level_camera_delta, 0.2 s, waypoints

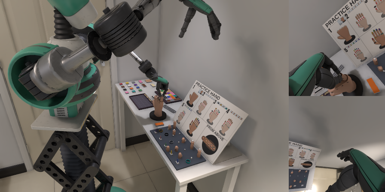R 194 161 776, 0 100 0, 100 0 -5, 96, tips 15 -12 123, 21 106 124, 4 106 125, -13 107 122, -28 104 102. L 117 609 1170, 2 100 0, -93 2 -37, 0, tips 15 -36 124, 16 -55 125, 6 -45 63, -10 -42 56, -22 -41 51. Base. Camera 792, 1 47 88, 100 -1 0

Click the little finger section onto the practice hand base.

R501501501500500500500 L499512501500500501501t501492498i501507498m500500500r500500501l501500501 B500500500
